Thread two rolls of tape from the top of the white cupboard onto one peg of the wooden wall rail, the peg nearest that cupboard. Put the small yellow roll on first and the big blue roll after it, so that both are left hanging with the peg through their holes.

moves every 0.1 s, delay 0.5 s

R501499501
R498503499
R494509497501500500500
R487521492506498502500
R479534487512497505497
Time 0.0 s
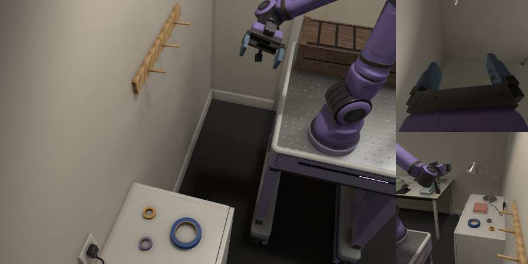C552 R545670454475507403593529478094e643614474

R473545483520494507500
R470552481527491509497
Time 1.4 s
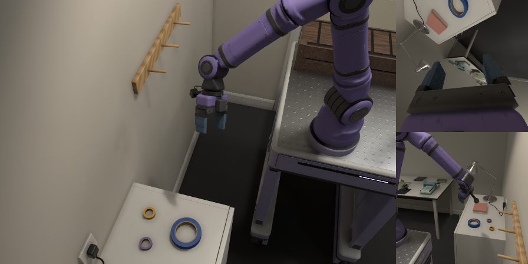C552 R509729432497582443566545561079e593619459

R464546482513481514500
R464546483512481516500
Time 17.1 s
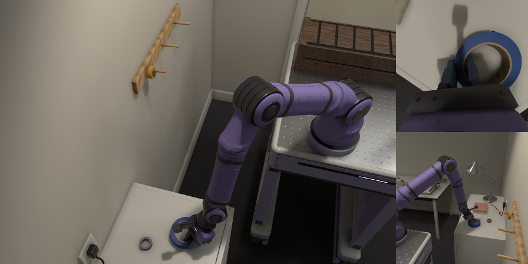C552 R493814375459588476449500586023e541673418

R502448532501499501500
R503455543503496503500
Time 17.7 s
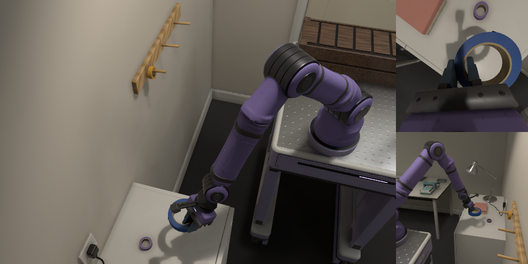C552 R493781379459588476449500586023e560648422

R500476560513484516500e514483543
R500478559513486518500
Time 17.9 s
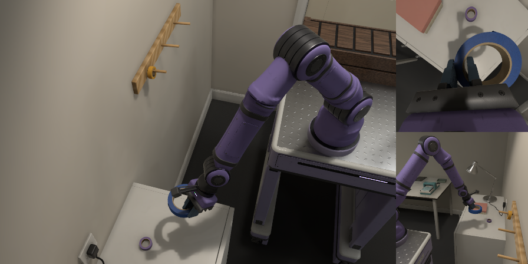C552 R494771388458588476446497584023e565640430

R500479559512487520500
R499479560513487521500
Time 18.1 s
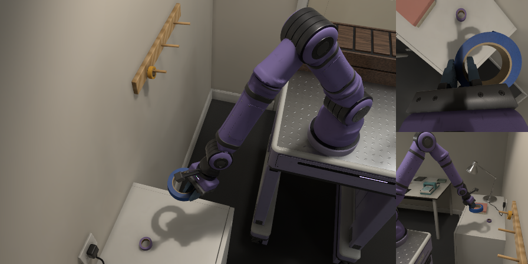C552 R494764400455587479439487578023e570634437

R498480561514488522500
R497481560514489523500e502498524
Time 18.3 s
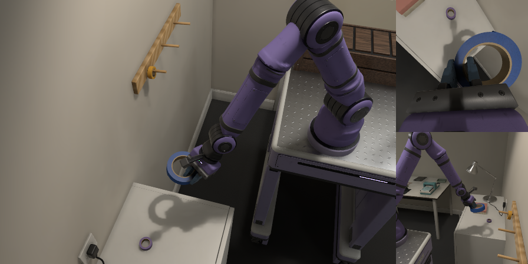C552 R494758413448583480431473568023e573630446

R495482561515489525500e496502525
R494481561516490526500e489506524
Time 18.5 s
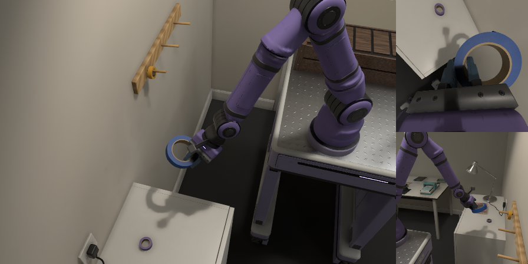C552 R494754425439577482429458556023e576627455

R492482559516491527500
R490482558517492527500
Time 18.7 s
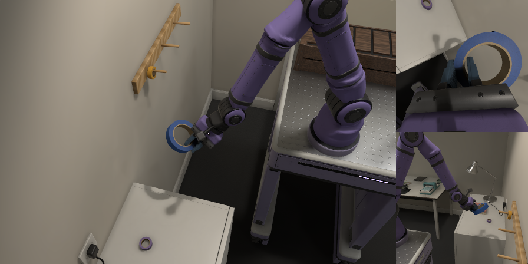C552 R493749439429568482432441544023e579625462

R489484550514495522500
R489487540509497516500
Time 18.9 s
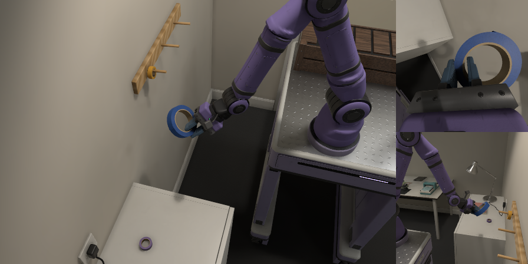C552 R492746452420557482440426531023e580624467

R490490527505498509500
R493494516
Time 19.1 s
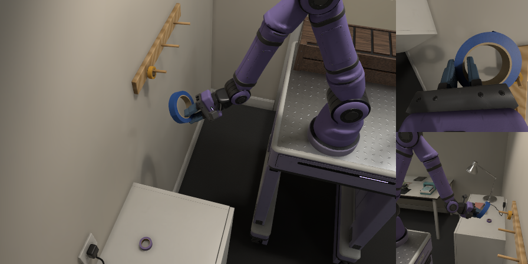C552 R490742465412543481454413517023e578625472

R497496508
hold
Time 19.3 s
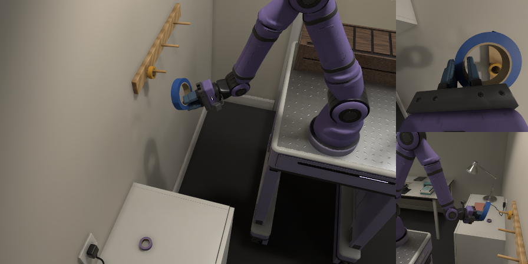C552 R488738478406527479472404503023e573628477

R502499500500500501500
R502499500
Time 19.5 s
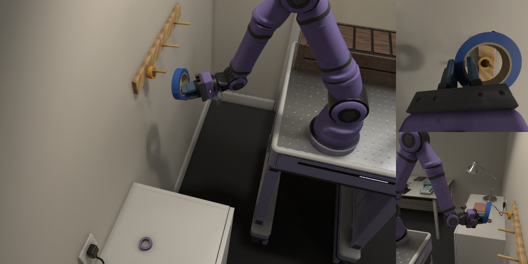C552 R485735487404517479484401495023e570630481

hold
R500498501
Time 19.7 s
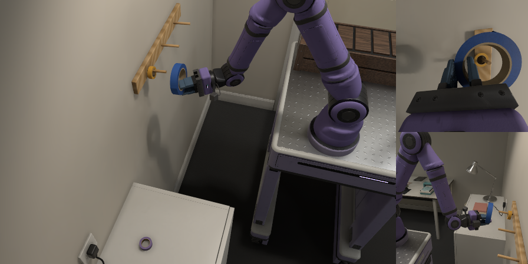C552 R483734490404514478487401493023e569631483

R496498502
R490499504
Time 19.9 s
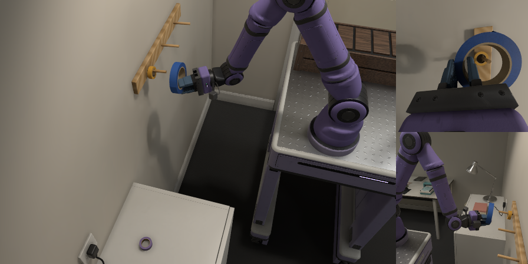C552 R483734491403514478487401493023e569631483

R480501507
R474502509e487510507
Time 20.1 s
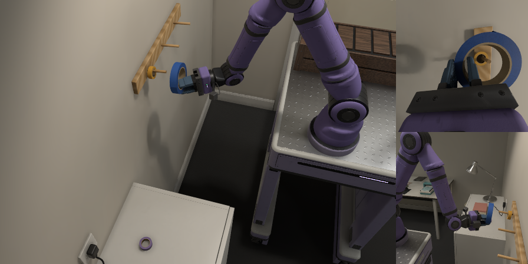C552 R483734491403514478488401493023e569631483

R474502509
R478503508
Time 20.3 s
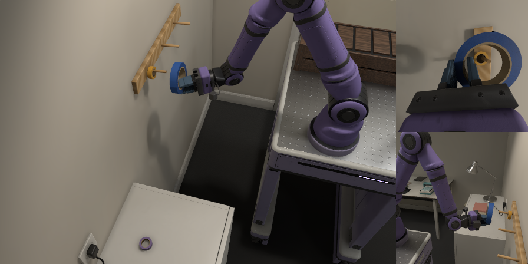C552 R483734491403514478488401493023e569631483

R484504505
R490505504
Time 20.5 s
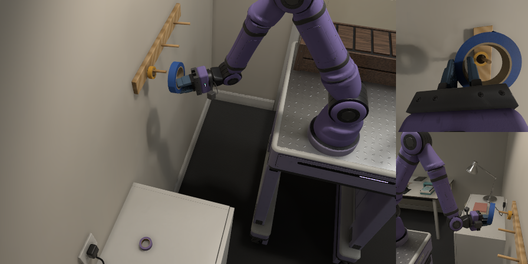C552 R480734492403514478488401493023e568632483

R495505503
R498505502
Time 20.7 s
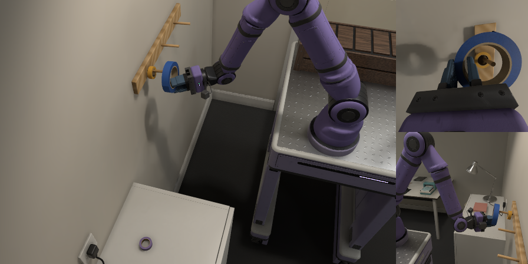C552 R474735493403514478488401493023e565634485

hold
hold
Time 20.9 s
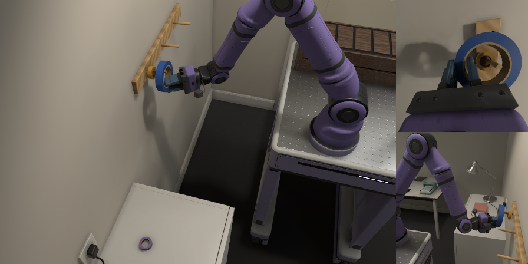C552 R469736495403514478488401493023e562636485

hold
R501499500500500500524
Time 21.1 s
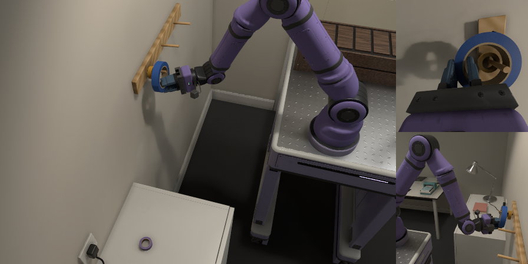C552 R466737496403514478488401493023e560638486

hold
hold
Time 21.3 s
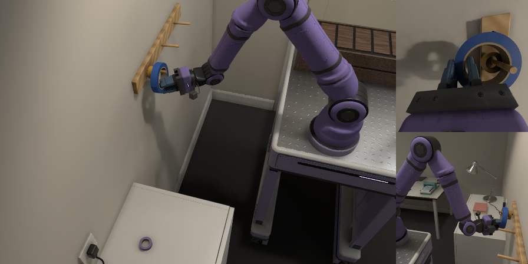C552 R465739496403514478488401493023e558639486

hold
R504498500
R508498499
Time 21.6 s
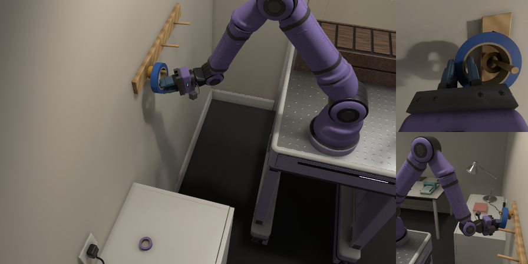C552 R465739496403514478488401493023e558639486

R518497496
R533495491
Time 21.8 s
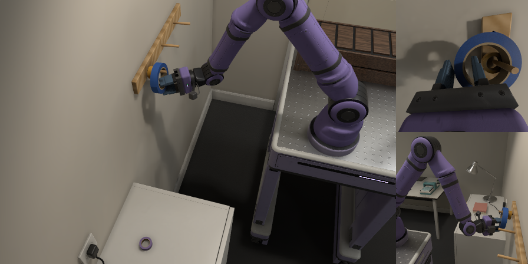C552 R465739496403514478487401493047e558639486

R544494488
R548494487e523484497
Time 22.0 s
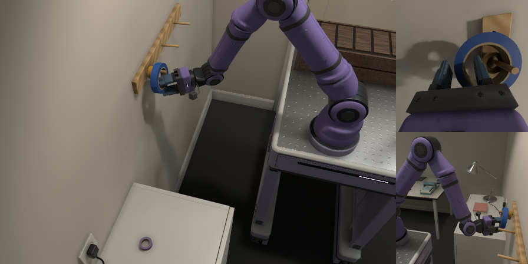C552 R465739496403514478487401493047e558639486

R543495489
R533496492
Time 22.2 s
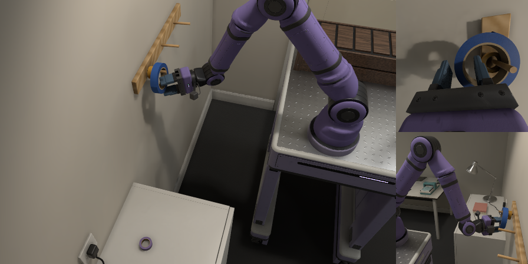C552 R467739496403514478488401493047e559639486

R520497495
hold
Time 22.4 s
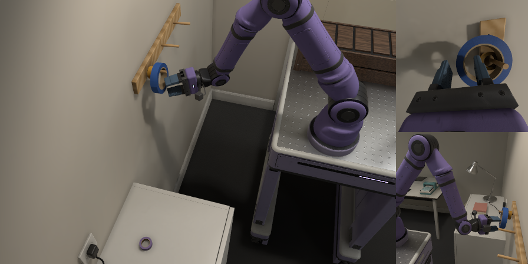C552 R473738494403514478487401493047e562636485

hold
hold
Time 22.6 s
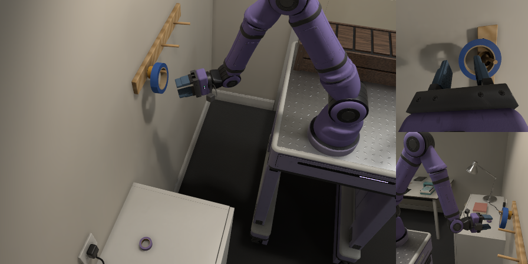C552 R483737491403514478487401493047e567633484

hold
hold
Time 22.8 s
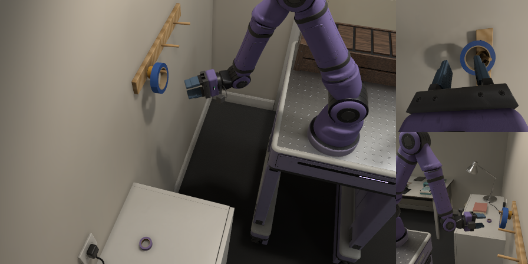C552 R491736489403514478487401493047e570631483

R502499500
hold
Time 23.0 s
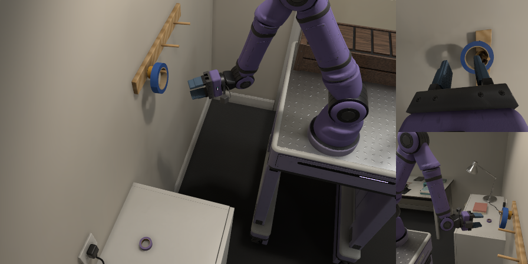C552 R493736488403514478487401493047e571630483

hold
hold
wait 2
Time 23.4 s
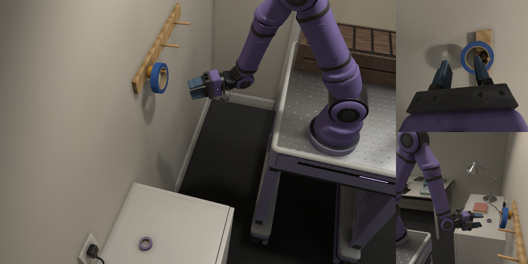C552 R493736488403514478487401493047e571630483

hold
hold
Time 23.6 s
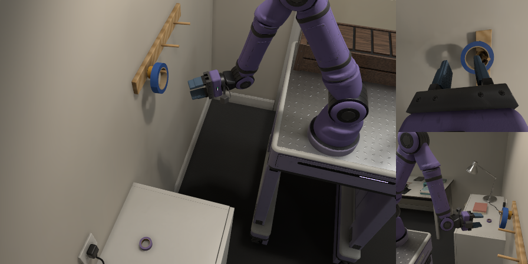C552 R493736488403514478487401493047e571630483

hold
hold
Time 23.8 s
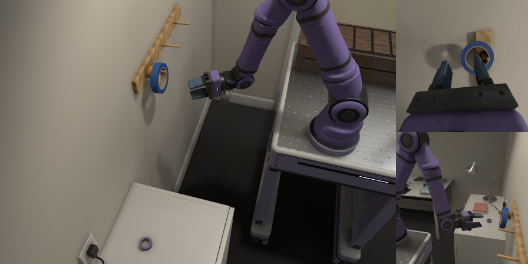C552 R493736488403514478487401493047e571630483

hold
hold
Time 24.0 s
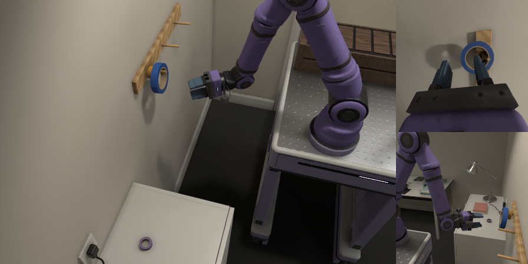C552 R493736488403514478487401493047e571630483

hold
hold
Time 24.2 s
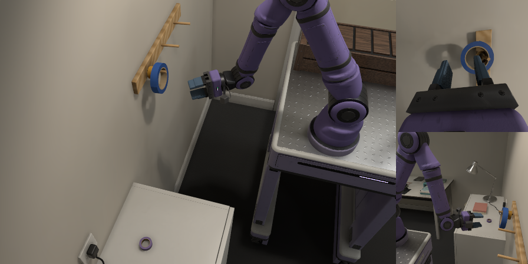C552 R493736488403514478487401493047e571630483

done
